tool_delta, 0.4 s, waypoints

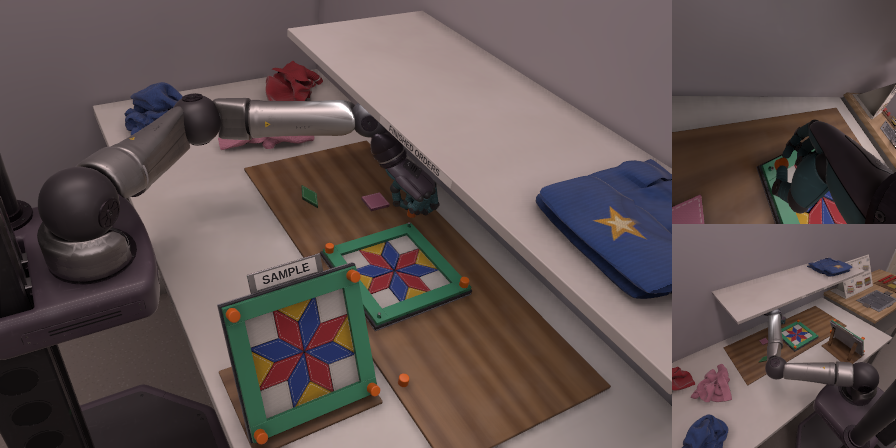R 215 784 996, 0 100 0, 92 0 -39, 5, tips 18 32 107, 18 60 109, 6 45 63, -10 43 56, -22 42 51. Base. Camera 851, 4 64 77, 100 -7 0

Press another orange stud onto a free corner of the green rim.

R500500510500500500495t501513493i503487492m500500500r500499500l501499501
